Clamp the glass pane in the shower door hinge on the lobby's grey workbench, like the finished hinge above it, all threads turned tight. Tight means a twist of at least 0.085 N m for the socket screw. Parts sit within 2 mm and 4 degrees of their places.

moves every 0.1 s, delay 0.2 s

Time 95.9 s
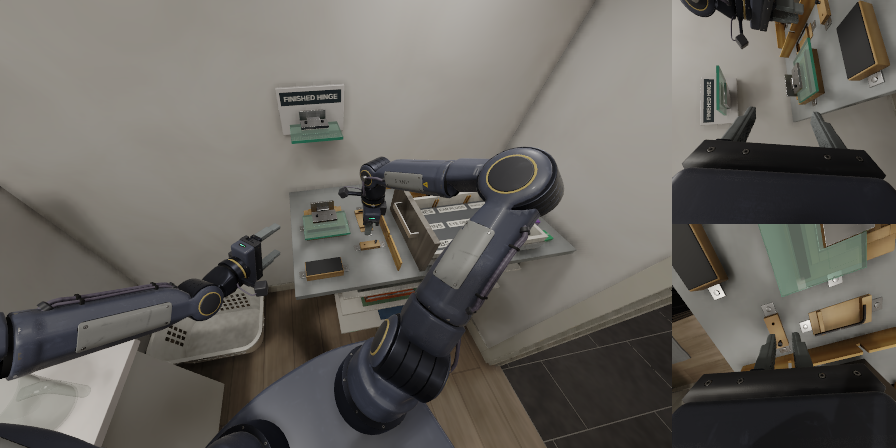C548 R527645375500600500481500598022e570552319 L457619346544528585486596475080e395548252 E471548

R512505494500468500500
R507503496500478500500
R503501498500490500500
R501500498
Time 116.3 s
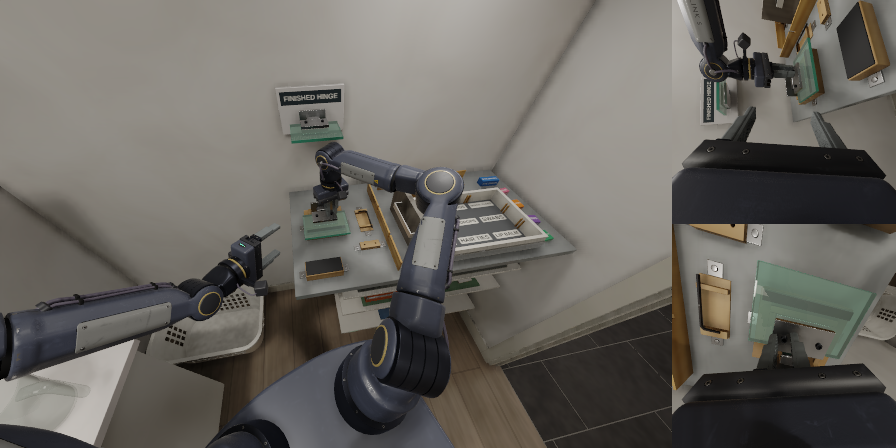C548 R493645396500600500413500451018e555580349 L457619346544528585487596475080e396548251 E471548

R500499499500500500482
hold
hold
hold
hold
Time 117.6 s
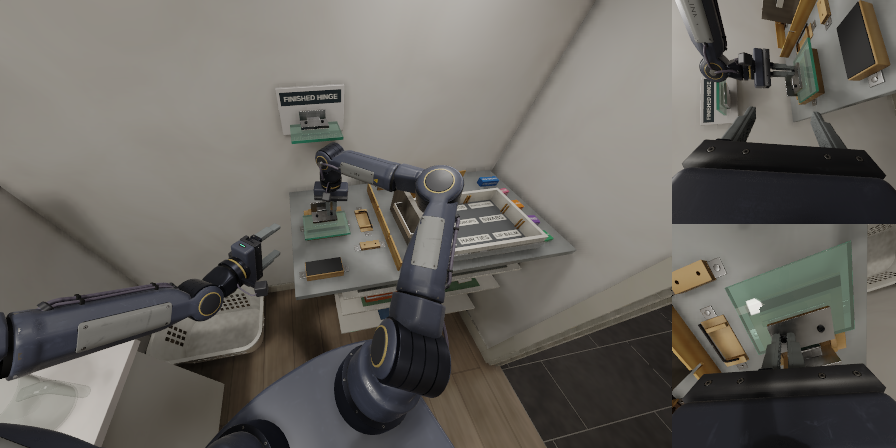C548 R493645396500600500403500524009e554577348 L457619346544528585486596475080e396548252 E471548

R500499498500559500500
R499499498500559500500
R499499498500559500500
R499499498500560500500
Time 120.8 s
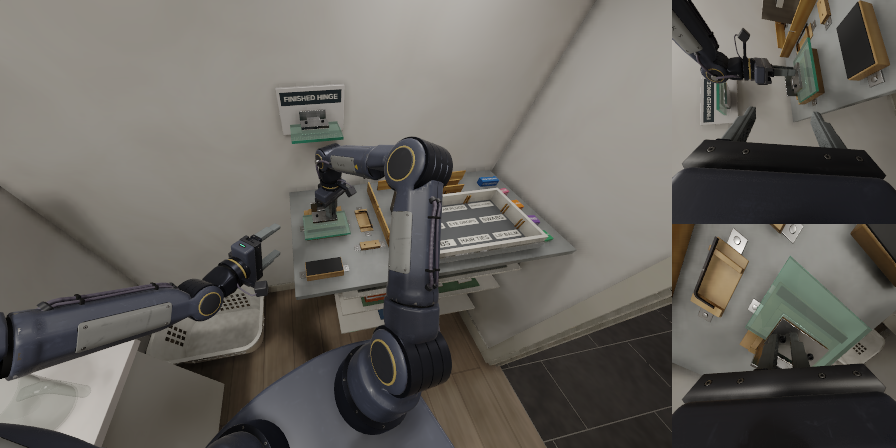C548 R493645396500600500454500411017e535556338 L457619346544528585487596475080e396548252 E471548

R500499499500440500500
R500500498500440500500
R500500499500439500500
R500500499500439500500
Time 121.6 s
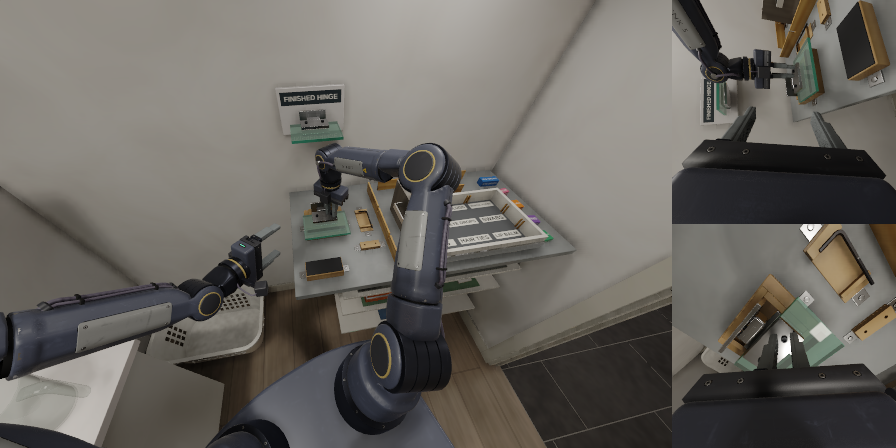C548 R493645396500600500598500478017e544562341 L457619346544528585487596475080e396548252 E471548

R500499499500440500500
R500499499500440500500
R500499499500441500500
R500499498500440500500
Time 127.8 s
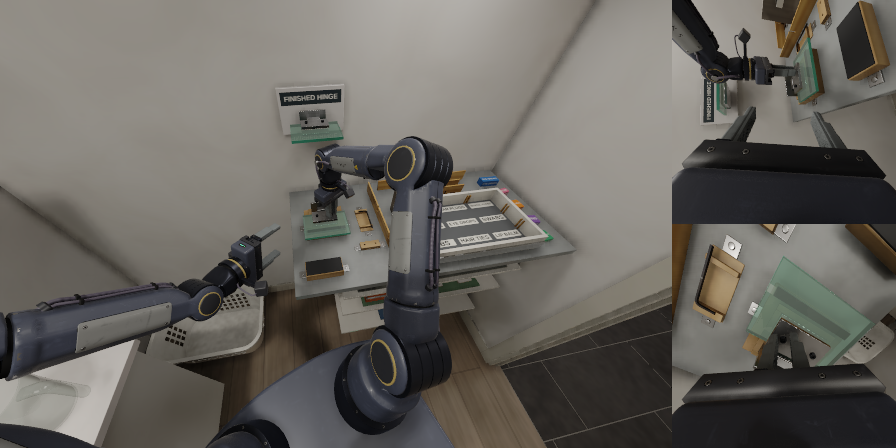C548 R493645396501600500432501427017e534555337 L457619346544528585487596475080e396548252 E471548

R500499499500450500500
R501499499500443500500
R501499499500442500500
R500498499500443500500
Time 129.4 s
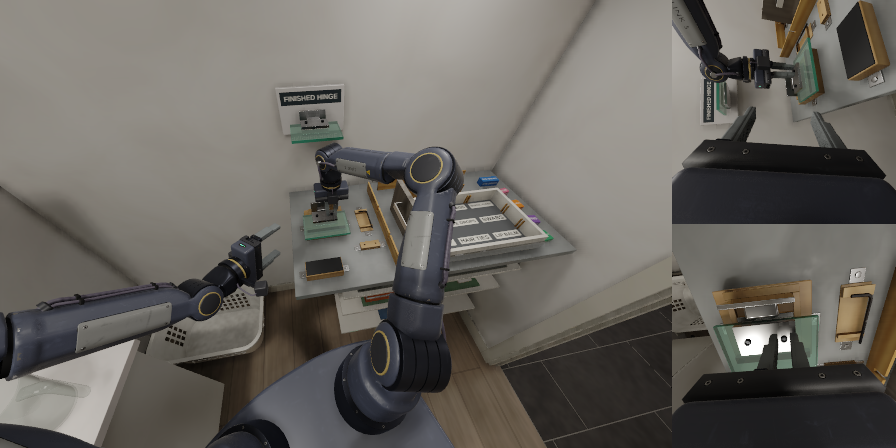C548 R493645396500600500599500516017e546564342 L457619346544528585487596475080e396548252 E471548

hold
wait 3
R500499498500500500497
hold
R500499498500500500497
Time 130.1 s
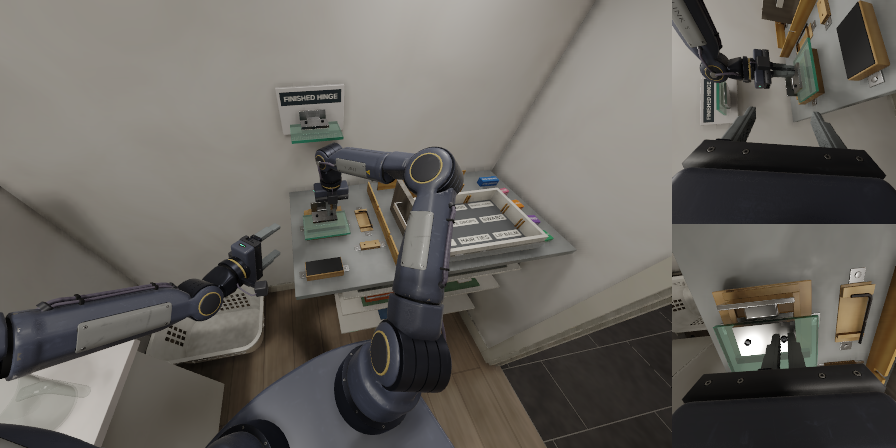C548 R493645396500600500599500516009e546564342 L457619346544528585487596475080e396548252 E471548

R500499498500513500497
R500499498500535500500
R500499499500552500500
R500499499500558500497
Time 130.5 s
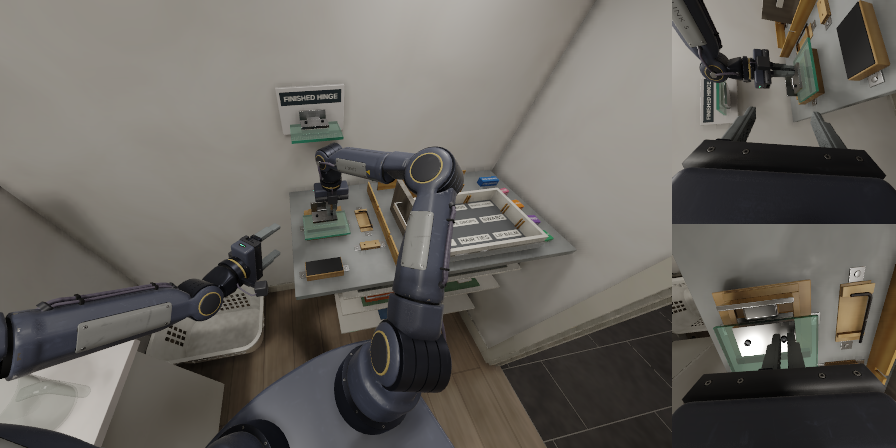C548 R493645396500600500600500503009e545563342 L457619346544528585487596475080e396548251 E471548

R500499499500559500500
R500499499500558500500
R500499499500558500500
R500499499500557500500
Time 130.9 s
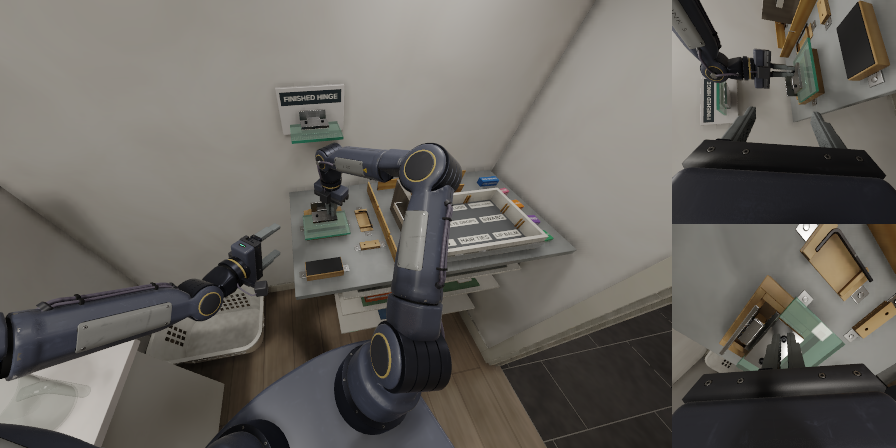C548 R493645397500600500570500429009e541560340 L457619346544528585486596475080e396548252 E471548

R500499499500559500500
R500499499500559500500
R500499499500546500509
R500499499500524500500
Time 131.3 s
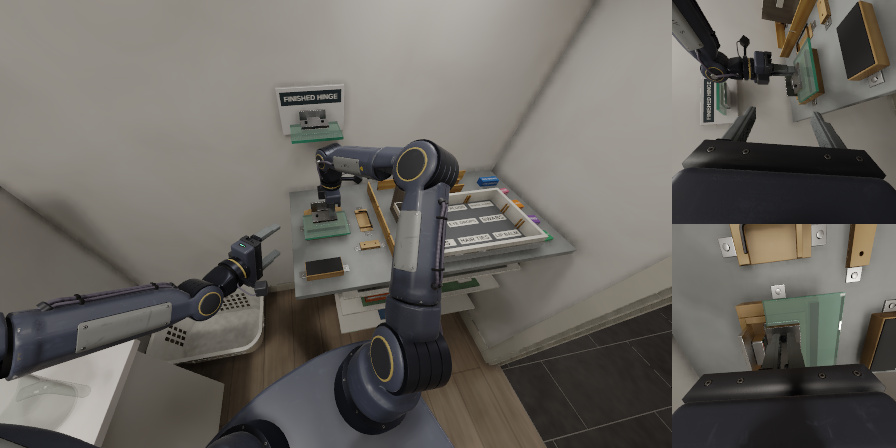C548 R493645396500600500495500400008e537557338 L457619346544528585487596475080e396548252 E471548

hold
hold
hold
hold
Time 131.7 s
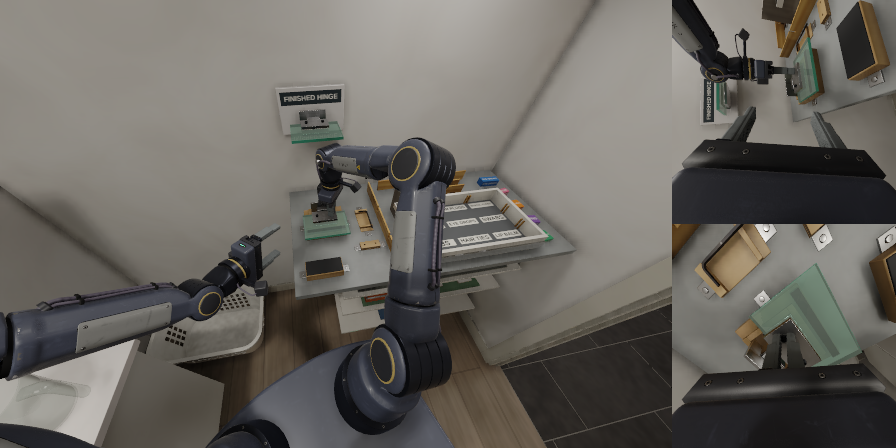C548 R493645397500600500464500407013e536556338 L457619346544528585487596475080e396548252 E471548

hold
hold
R500496498500493500500
R500494498500484500500
R498492499500471500500
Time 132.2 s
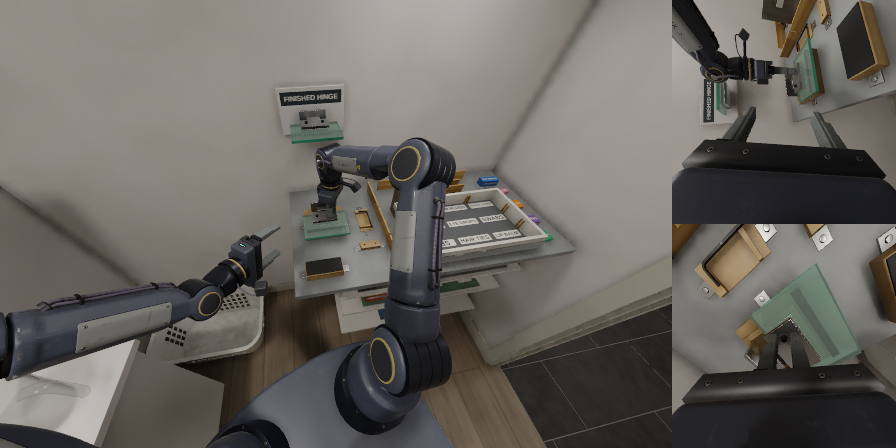C548 R493644396500600500467500405017e537556338 L457619346544528585487596475080e396548252 E471548

R495491499500460500500
R490493497500453500500
R487496497500452500500
R485498496500451500500
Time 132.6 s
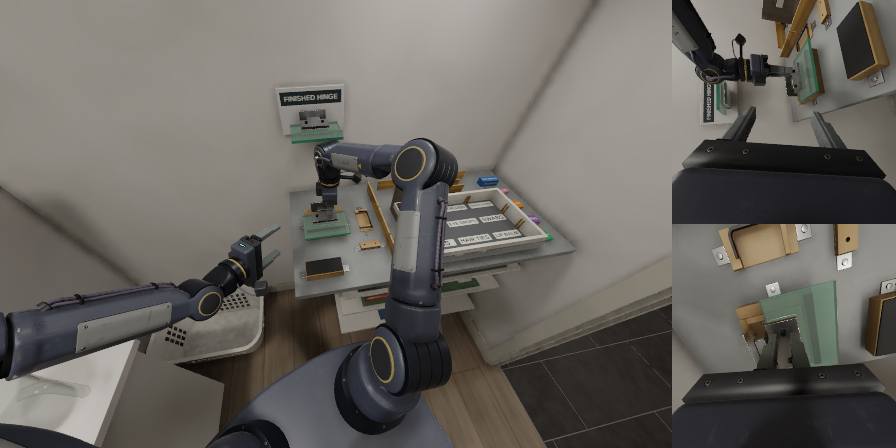C548 R491641396500600500520500402017e538557339 L457619346544528585487596475080e396548252 E471548

R484499496500448500500
R485499496500449500500
R485500497500449500500
R487501497500453500500
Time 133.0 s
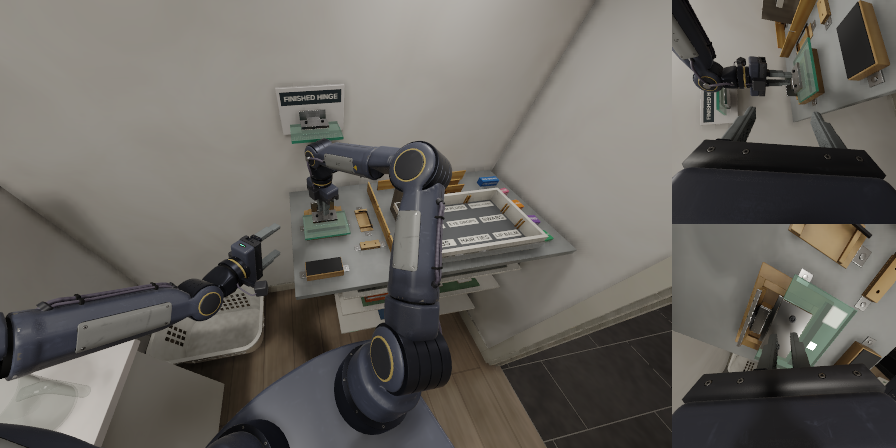C548 R485641395500600499580499439017e538561341 L457619346544528585487596475080e396548252 E471548

R490503497500458501500
R494505498500463501500
R497507498500469500500
R499506498501479500500
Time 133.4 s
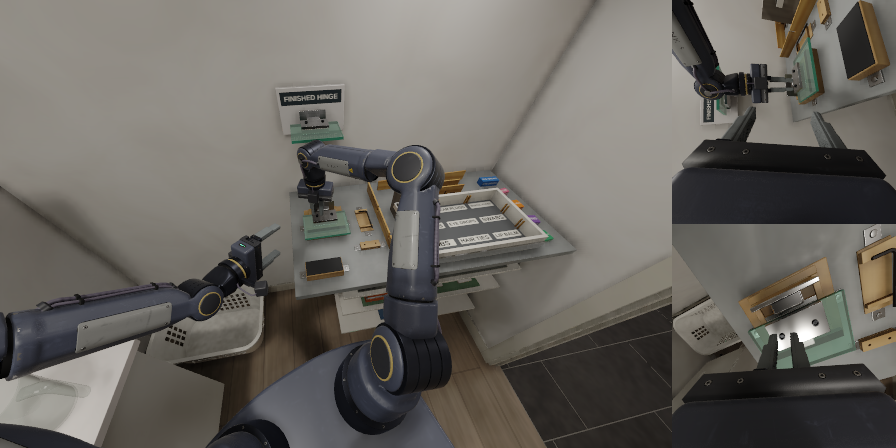C548 R480643394500600500600500503017e537564344 L457619346544528585487596475080e396548252 E471548

R500504499500486500500
hold
R500500499500498500500
hold
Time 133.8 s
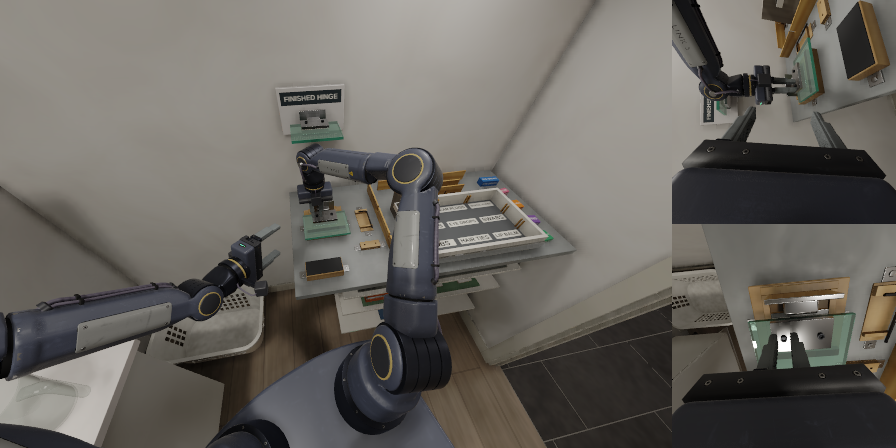C548 R480645394501600499598500520017e538566345 L457619346544528585487596475080e396548252 E471548

hold
R500499499500501500493
hold
R500499499500500500493
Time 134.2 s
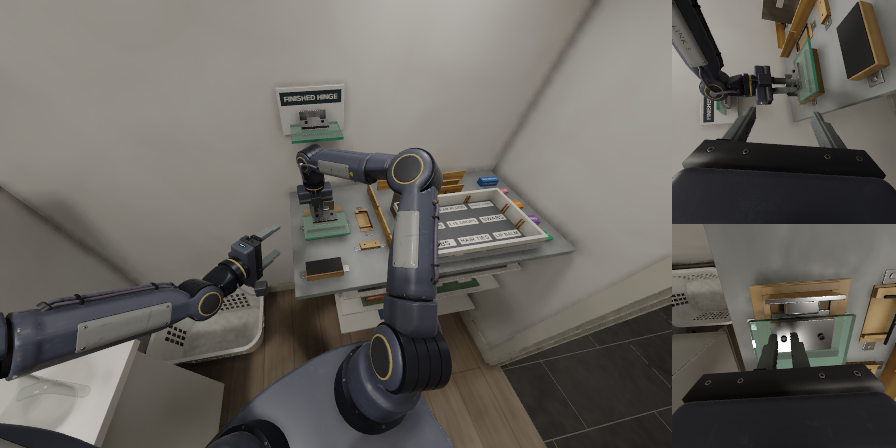C548 R480645394501600500598500520017e538566345 L457619346544528585487596475080e396548252 E471548

R500499499500500500496
hold
R500499499500500500496
hold
hold
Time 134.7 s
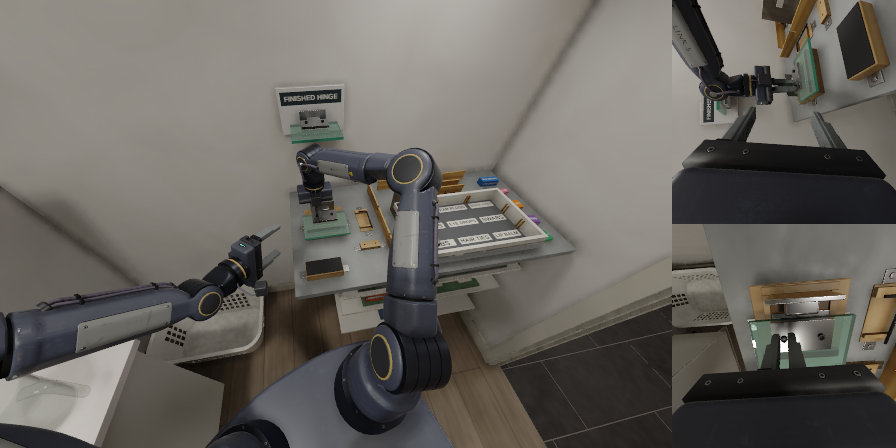C548 R480645394501600499598500520010e538566345 L457619346544528585487596475080e396548252 E471548

R500499499501504501497
R500499499501524501497
R500499499500545500500
R500499499500558500497
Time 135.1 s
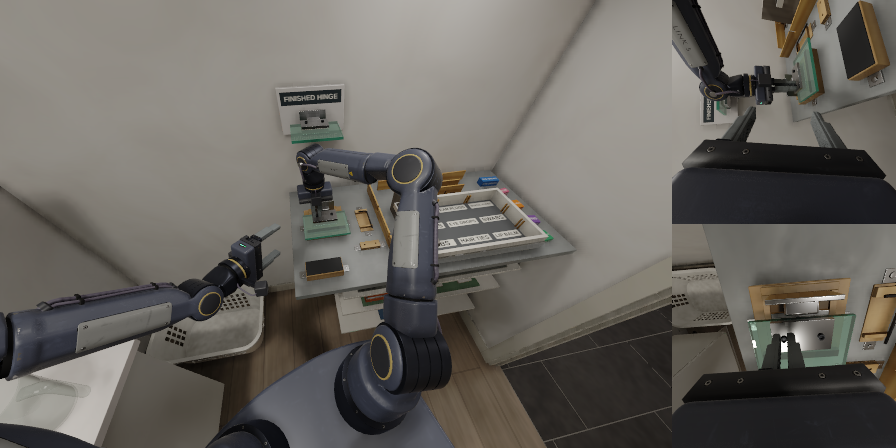C548 R480645394500600500599500515009e538565345 L457619346544528585487596475080e396548252 E471548

R500499499500560500500
R500499499500560500500
R500499499500559500500
R500499499500560500500
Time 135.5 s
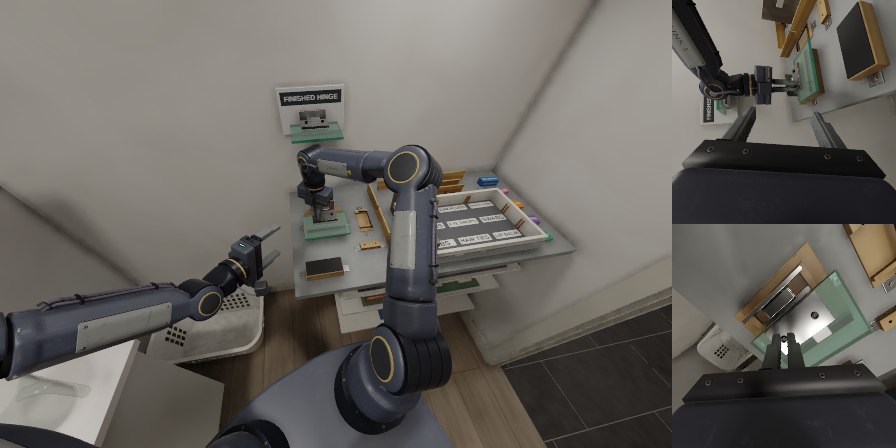C548 R480645394500600500579500439009e534562343 L457619346544528585487596475080e396548252 E471548

R500499499500559500500
R500499499500560500500
R500499499500556500508
R500498499500535500500
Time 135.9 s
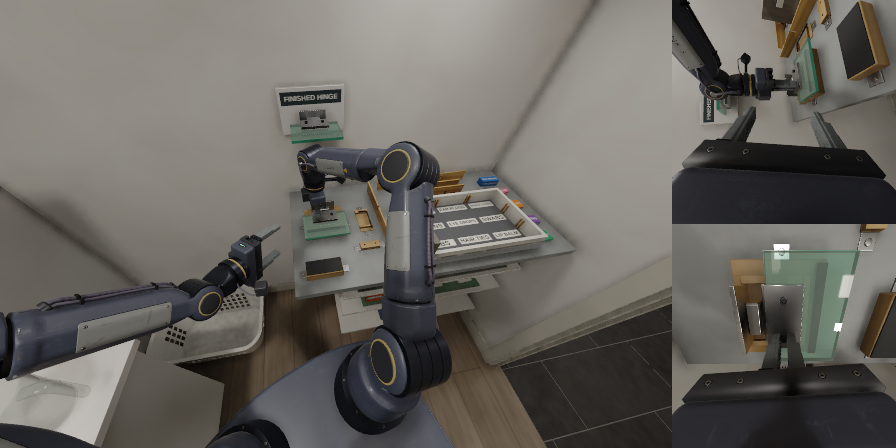C548 R480645394499600500505500400008e531559340 L457619346544528585487596475080e396548252 E471548

R500498499500513500500
hold
hold
hold
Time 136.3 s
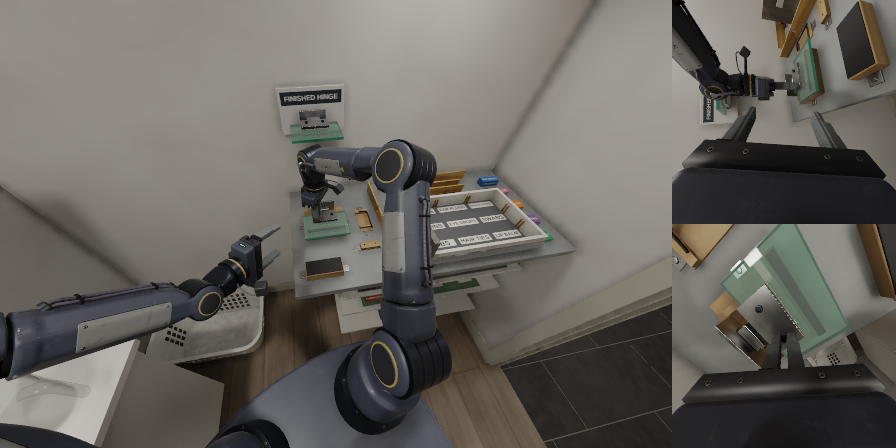C548 R480644394499600500463500407017e529558339 L457619346544528585487596475080e396548252 E471548

hold
R501497499
R501493499
R500487499
R500484499
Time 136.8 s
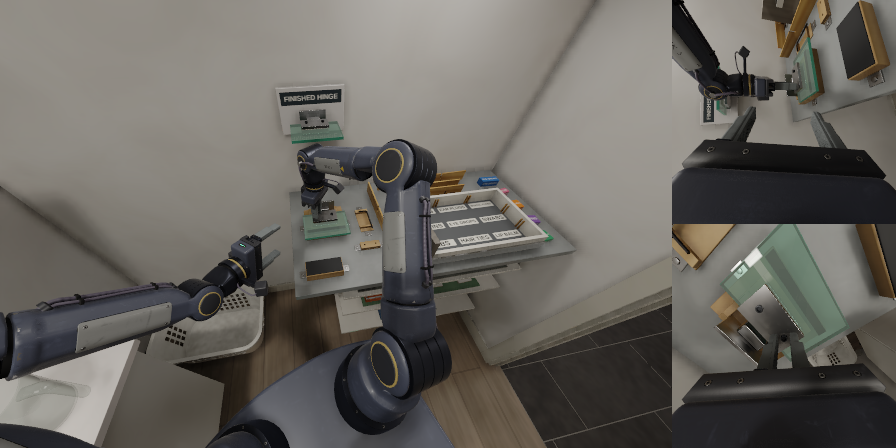C548 R480643394499600500463500407017e529557339 L458619346544528585487596475080e396548252 E471548

R500485499
R500490498
hold
R500498499
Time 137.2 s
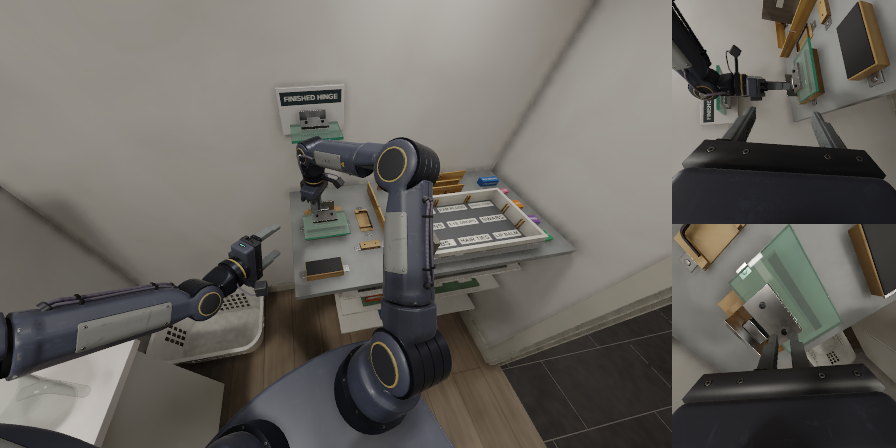C548 R480638394499600500464500407017e530556338 L457619346544528585487596475080e396548252 E471548

hold
R501499499
hold
hold
hold
R501499499
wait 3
B496501497
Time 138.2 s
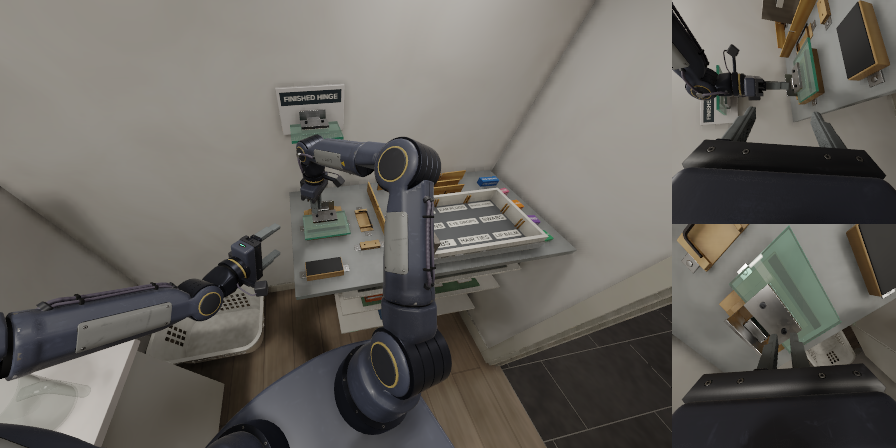C548 R480638394499600500464500407017e530556337 L457619346544528585487596475080e396548252 E471548

B485504489
B471509478
B457513468
B449516462
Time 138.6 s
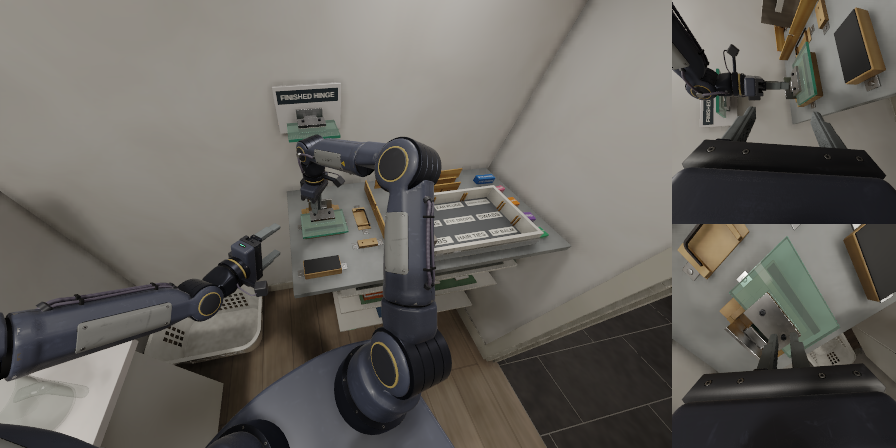C548 R481638393500600500464499407017e531555335 L458619345545529585487596475080e396548250 E471548

B445517460
B449516462
B457513468
B470509477
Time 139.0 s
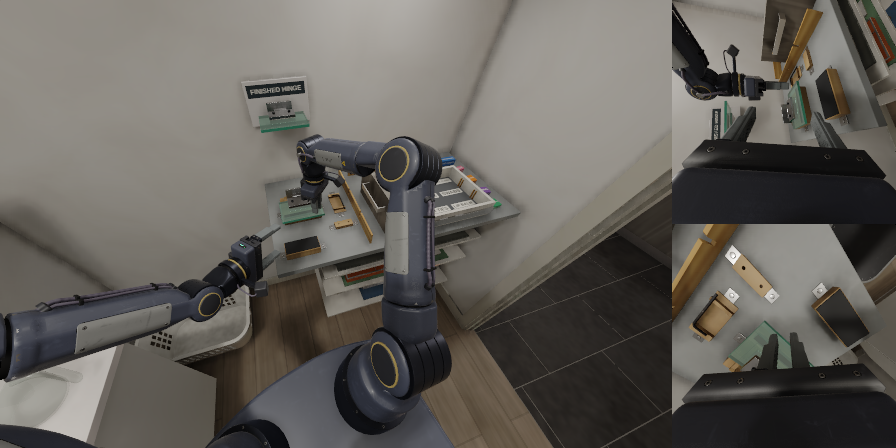C548 R480637394499600500464500407017e530556338 L457619346544528585486596475080e396548252 E471548

B485505488
hold
hold
hold
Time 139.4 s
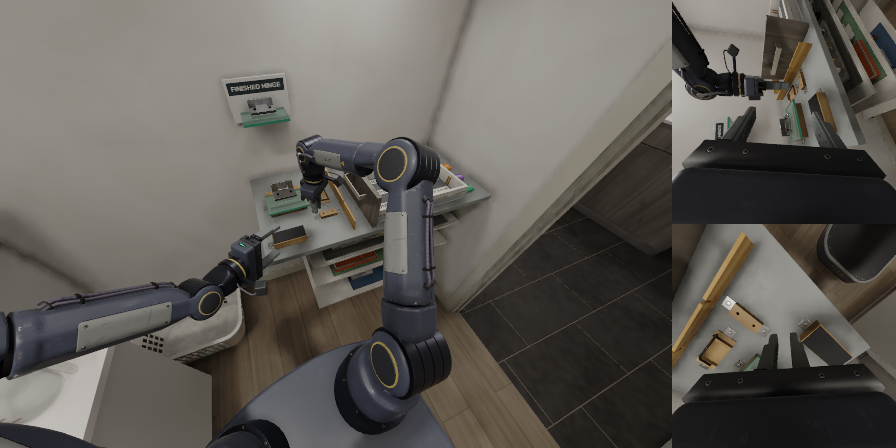C548 R480638394499600500464500407017e530556338 L457619346544528585487596475080e396548252 E471548

hold
hold
hold
hold
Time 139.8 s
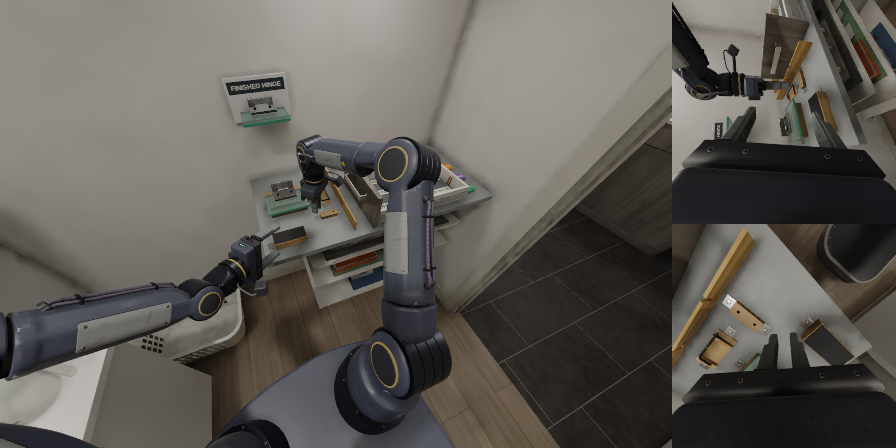C548 R480637394499600500464500407017e530556337 L457619346544528585487596475080e396548252 E471548

R501500502500494499503 L497500505498498497480
R503501506500487497500 L493500512495497493500
R505504513500476494500 L486501523490494488500
R507506518500467491500 L480503531486491484500
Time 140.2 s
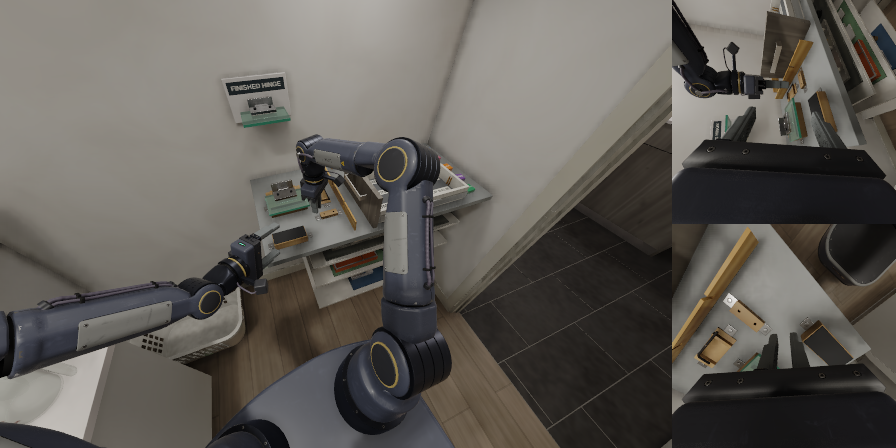C548 R481638395501600500472500404017e529557338 L456619349544529585491596472080e395550253 E471548

R508506522500462490500 L478503537484490481500
R508506523501460489500 L477503539484489480500
R508506524503459489500 L476503539484489479500
R508506525505459490500 L477503538483489479500
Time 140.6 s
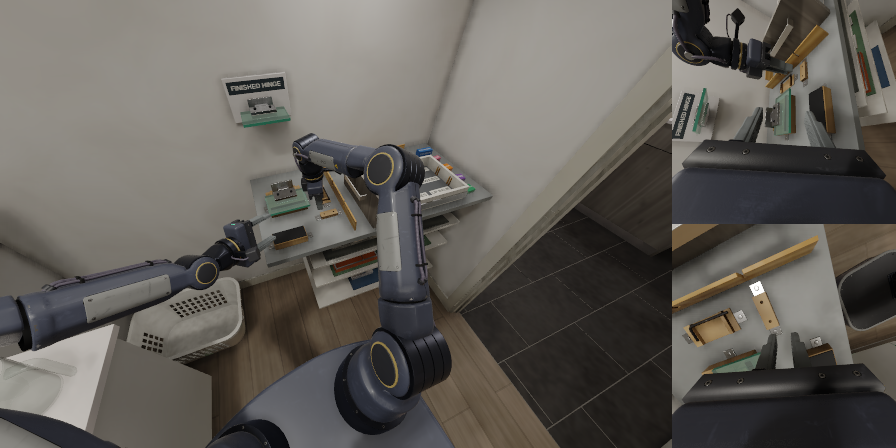C548 R484641404514599504523501403020e525564343 L447620363541537584520586453060e389558257 E471548

R507506527506458491500 L477503537484489480500
R507506526507458492500 L479502536484489481500
R505505526509458493500 L479503536484489481500
R505505527510458494500 L478502538484489480500
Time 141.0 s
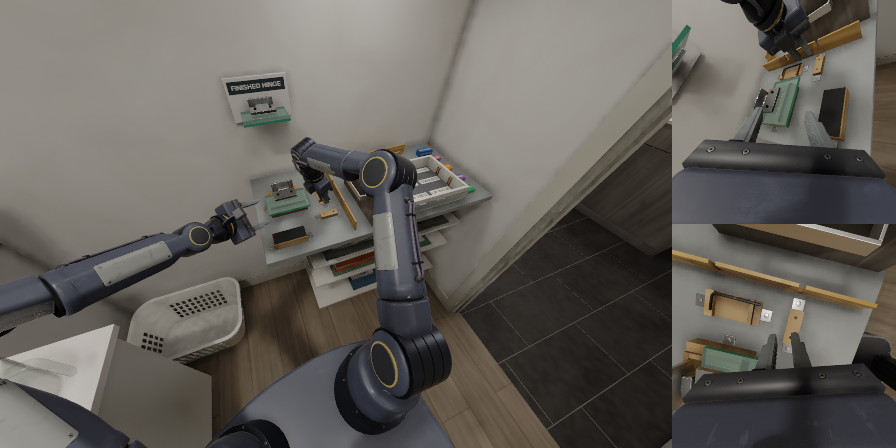C548 R487644415519596522574501433020e525566345 L438622379540544580551562440060e386566265 E471548

R503505527510459496500 L478503538484489480500e508521529
R502506525510460498500 L478503538484489480500
R502505524511460499500 L477503538484489480500
R501504522510462500500 L479501535485490482500
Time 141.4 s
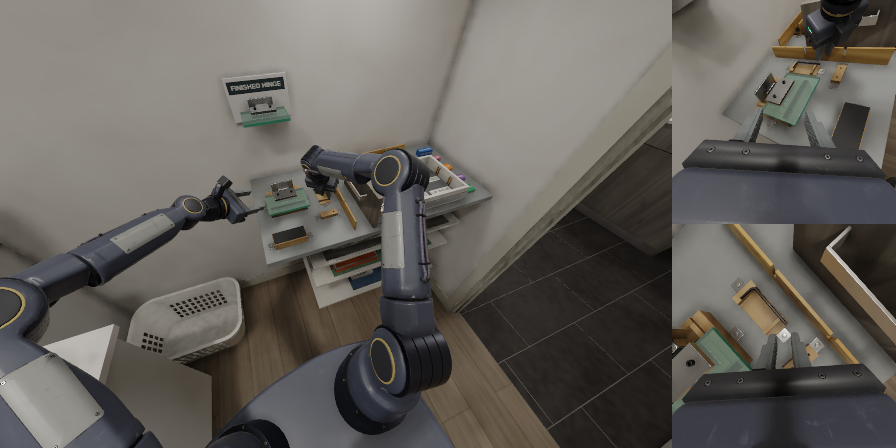C548 R488646427505590544599501486020e533566346 L428624396542551575574528439060e390574277 E471548

R501502517508470500500 L484500526489492487500
R500502511505481500500 L490499516493495491500
R500500504503490500500 L494499507
L497499501
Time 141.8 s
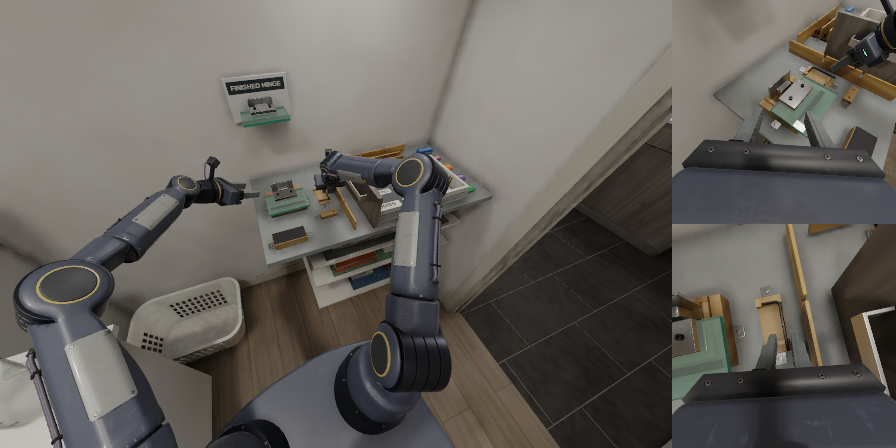C548 R488648435485584551596500529020e543571347 L422625407545555571584501445060e396581287 E471548

hold
L500499498500499500500
hold
hold
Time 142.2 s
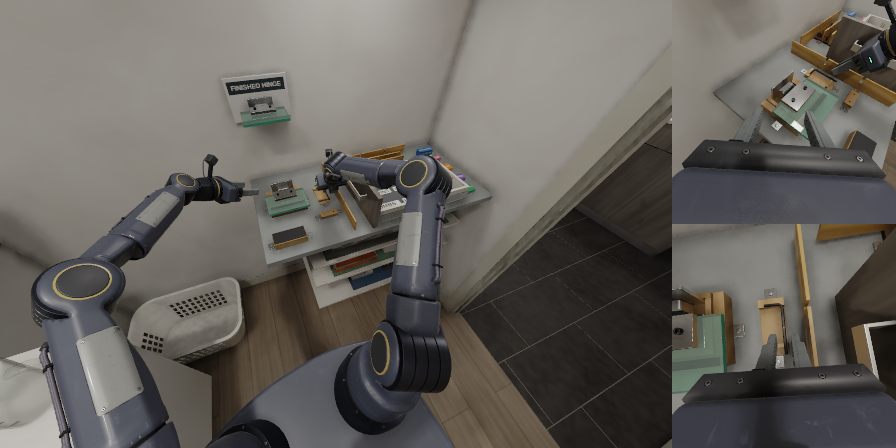C548 R488648435483584552595500532020e544571347 L421625408545555571584500446060e397582288 E471548

hold
hold
R499499498
R498499498
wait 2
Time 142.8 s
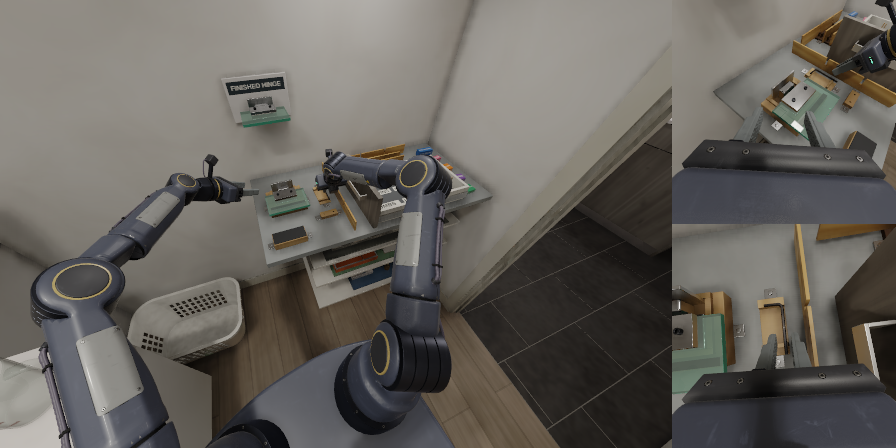C548 R488648435483584552595500532020e544571347 L421625408545555571585500447060e397582288 E471548

hold
R500503500
R500507501
R500513502500499501500
R500516503
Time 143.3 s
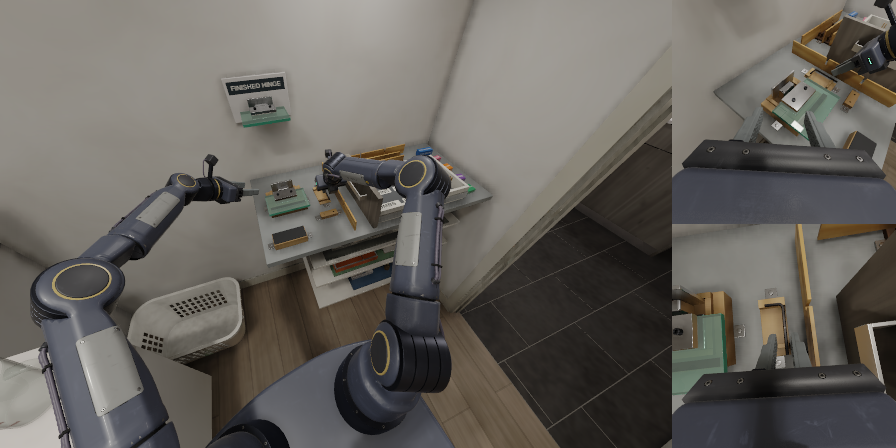C548 R488650435483584552595500532020e544572348 L421625408545555571585500447060e397582288 E471548

R500516504500499500500
R499513503
R499508501
R499505500
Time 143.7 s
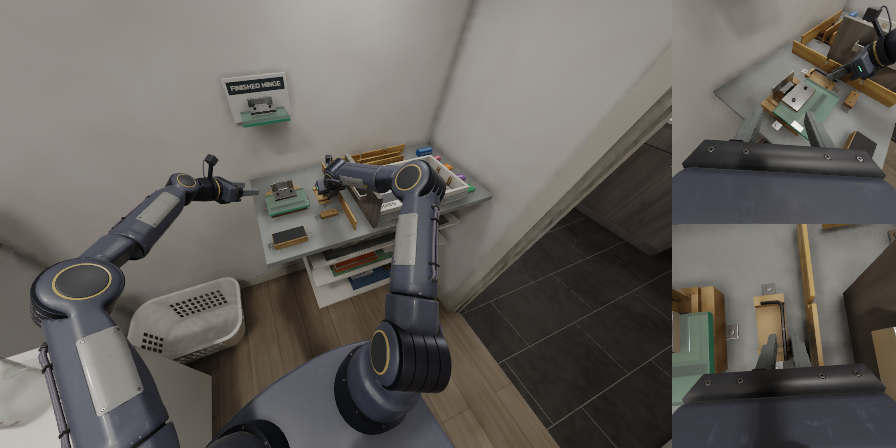C548 R487656437482584551594500533020e543577350 L421625408545555571585500447060e397582288 E471548

R500501500
hold
hold
hold
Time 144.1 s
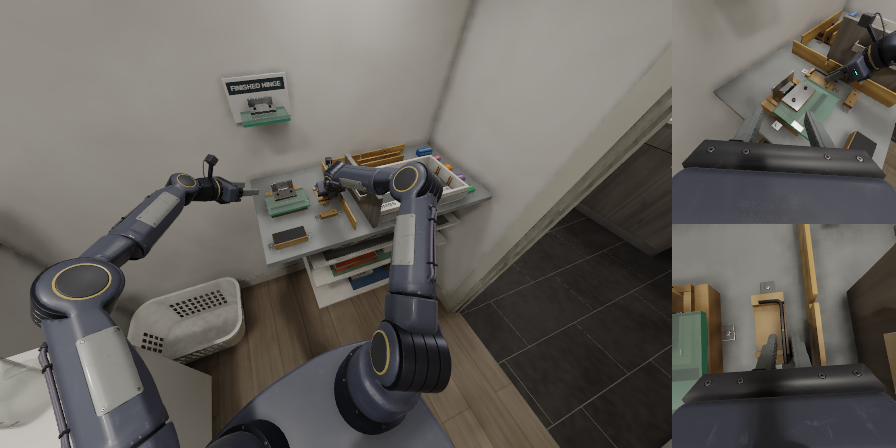C548 R487658438482584551594500533020e543578351 L421625408545555571585500447060e397582288 E471548

hold
R500499499500500500480
hold
hold
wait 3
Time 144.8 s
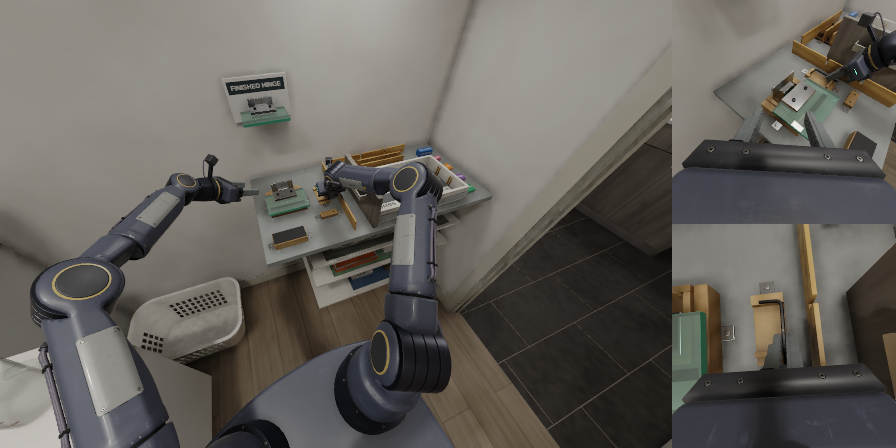C548 R487658438482584551594500533005e543578351 L421625408545555571585500447060e397582288 E471548

R500498498
R500495498
R499491499501499500500
R498484498503498498500
R497479498506496495500
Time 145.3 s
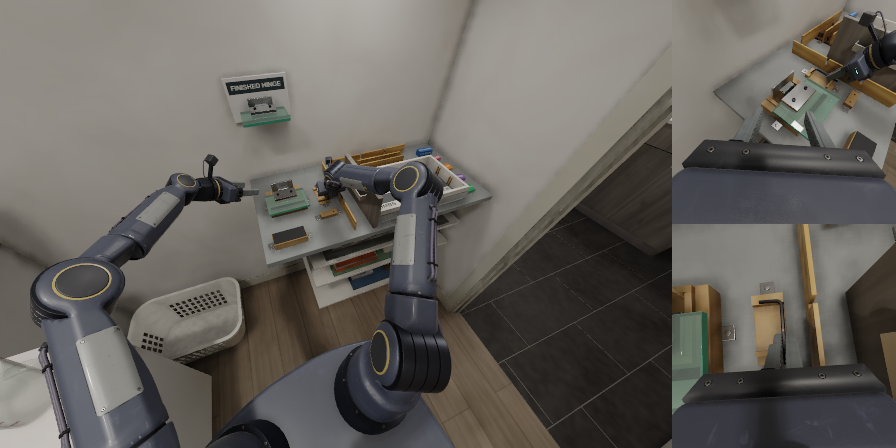C548 R487657438482584551594500534005e543577350 L421625408545555571585500447060e397582288 E471548

R494475496511492491500
R492475496516489488500
R490476495519487485500
R489478495520487484500
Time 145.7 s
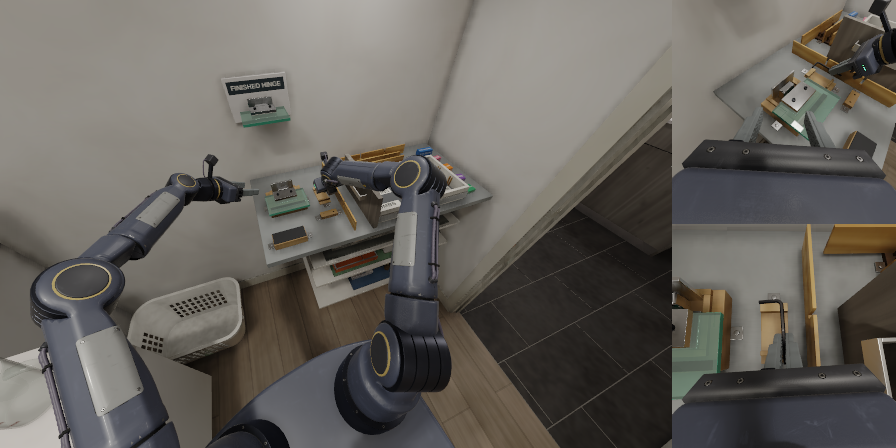C548 R485647437485577562589484542005e540569346 L421625408545555571585500447060e397582288 E471548

R488480495521486483500
R488484495520486483500
R489486495520486483500
R488487494521486484500
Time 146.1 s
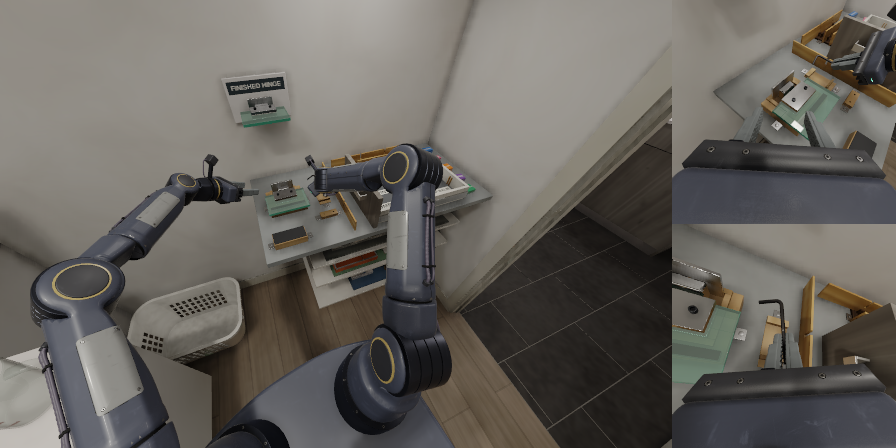C548 R481640435487560579572451549005e533561341 L421625408545555571585500447060e397582288 E471548

R488488494521486484500
R487489494520486485500
R487491494520486484500
R487492494521485484500
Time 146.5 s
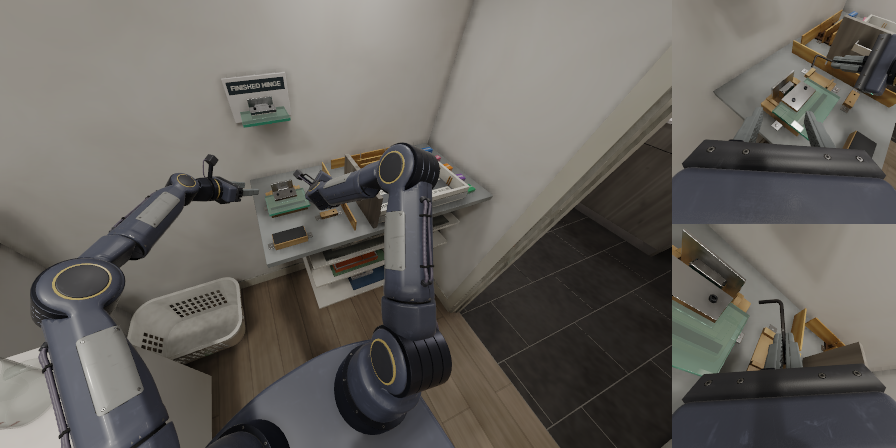C548 R476635433482539590549424543005e532561342 L421625408545555571585500447060e397582288 E471548

R487493494521485484500
R487494493521486484500
R488495492521486484500
R488497492519487484500
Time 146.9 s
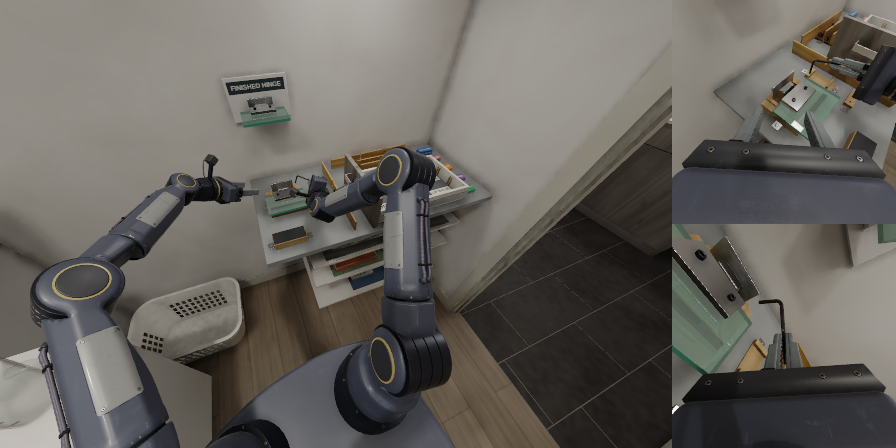C548 R470633431469517594521405524005e532565345 L421625408545555571585500447060e397582288 E471548

R489500493515489487500
R490503493511492492500
R494504495506496496500
R496503497
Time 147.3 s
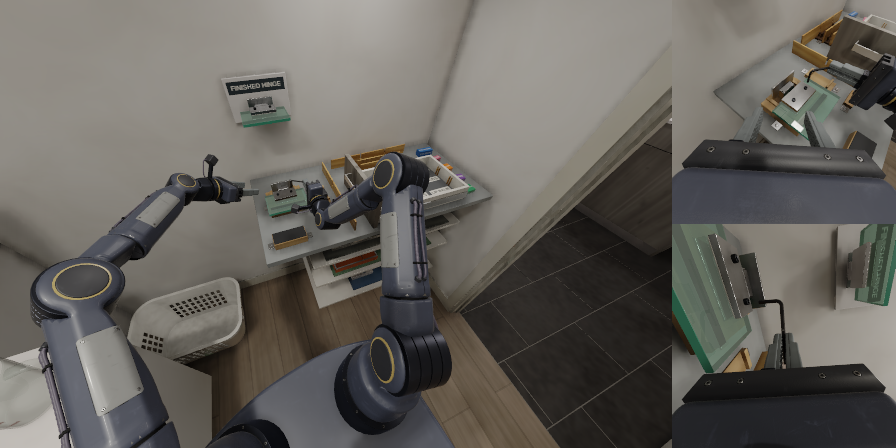C548 R466633428456503590502400504005e531570347 L421625408545555571585500447060e397582288 E471548

hold
hold
R500499499
hold
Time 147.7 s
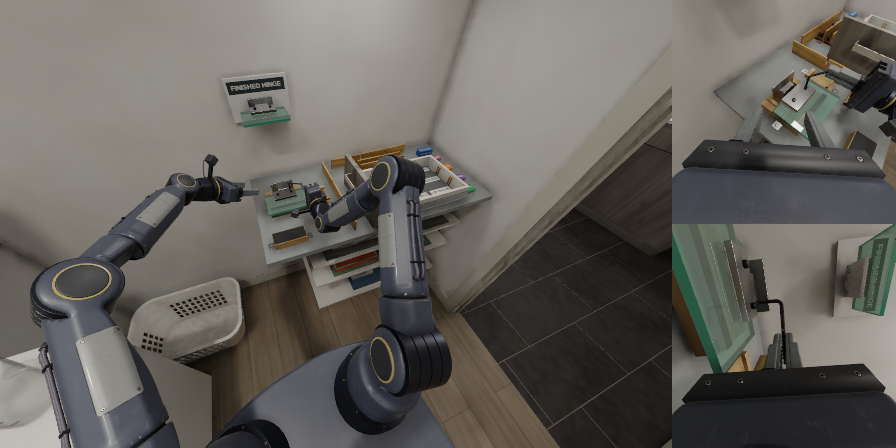C548 R465634428455502589500400502005e530571348 L421625408545555571585500447060e397582288 E471548

hold
R501500499
hold
R502501499
R502501500500499500500
R502501500
hold
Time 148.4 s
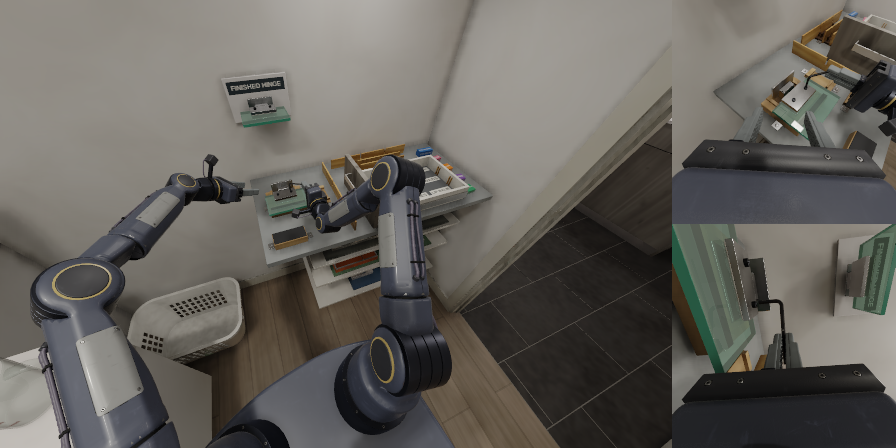C548 R466635428455502589500400502005e531571348 L421625408545555571585500447060e397582288 E471548

hold
R500499499
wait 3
R500500499
R500501499501499500500
R501502499
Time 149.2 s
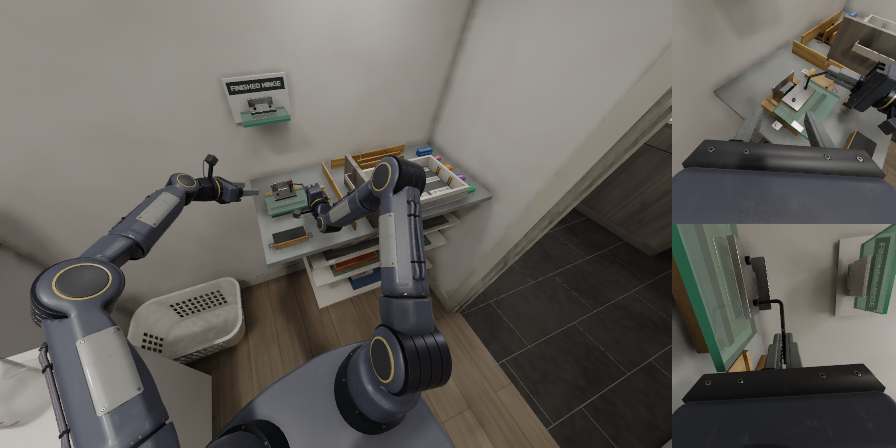C548 R466636428455502589500400502005e531571349 L421625408545555571585500447060e397582288 E471548

R501502499
R500502499
hold
R500500499
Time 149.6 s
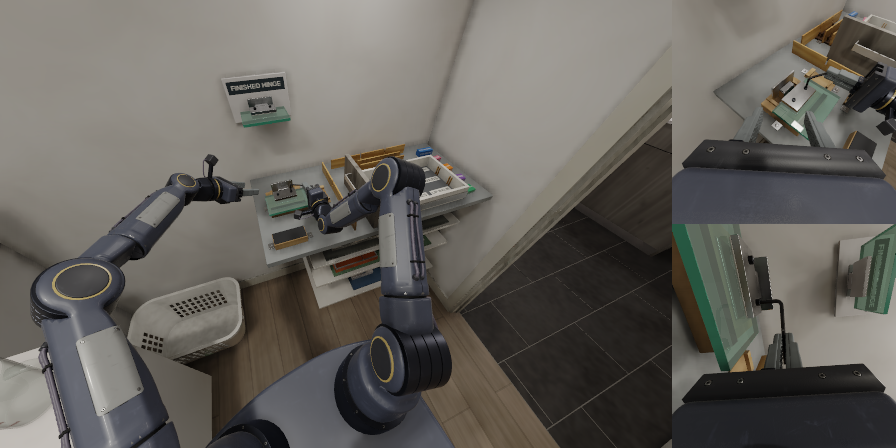C548 R466637428454501589500400502005e531573349 L421625408545555571585500447060e397582288 E471548

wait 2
R500500498499501499500
R500500497499503499500
R500500496500506499500
R500500494500509500500
